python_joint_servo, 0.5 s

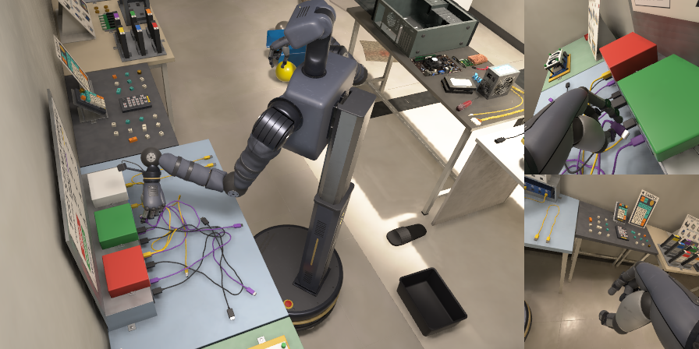R joints -16 50 40 121 84 -90 -12, 367 -398 294, -9 18 -98, 90 43 0, 16, tips 15 25 125, 15 69 126, 7 43 74, -10 40 66, -22 39 60. L joints 18 2 22 93 -52 -111 105, 414 486 126, 11 26 -96, 77 -63 -8, 0, tips 7 -41 122, 27 -56 126, 7 -45 62, -10 -43 56, -22 -42 51. Torso joints 821. Base. Camera -358 1142 1423, 30 -60 -74, -87 -49 5
right.servo_j([-0.280, 0.875, 0.693, 2.112, 1.467, -1.577, -0.212])
right.gripper.move(0.016)
right.move_thumb(0.015, 0.025, 0.125)
right.move_index(0.015, 0.069, 0.126)
right.move_middle(0.007, 0.043, 0.074)
right.move_ring(-0.010, 0.040, 0.066)
right.move_little(-0.022, 0.039, 0.060)
left.servo_j([0.310, 0.035, 0.378, 1.619, -0.913, -1.933, 1.841])
left.gripper.move(0.000)
left.move_thumb(0.007, -0.041, 0.122)
left.move_index(0.027, -0.056, 0.126)
left.move_middle(0.007, -0.045, 0.062)
left.move_ring(-0.010, -0.043, 0.056)
left.move_little(-0.022, -0.042, 0.051)
torso.move(0.821)
base.move(0.000, 0.000, 0.000)

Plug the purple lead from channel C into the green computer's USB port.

right.gripper.move(0.015)
right.move_thumb(0.015, 0.025, 0.124)
right.move_little(-0.021, 0.039, 0.059)
left.servo_j([0.318, 0.041, 0.383, 1.606, -0.907, -1.925, 1.842])
left.move_thumb(0.015, -0.057, 0.116)
left.move_index(0.020, -0.036, 0.116)
left.move_ring(-0.011, -0.042, 0.056)
